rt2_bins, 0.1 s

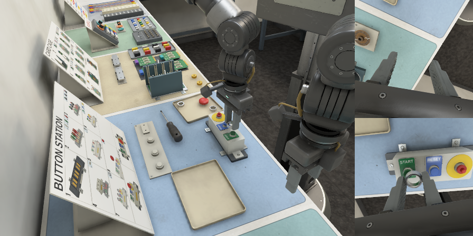R 411 13 105, 0 0 -100, -15 -99 0, 28. L 486 292 171, 0 0 -100, -100 10 0, 56. Base. Camera 862 434 617, -41 -67 -62, -82 57 -8

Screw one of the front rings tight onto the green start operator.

0 128 130 125 127 128 131 213 128 128 128 128 128 128 124 128 128 128
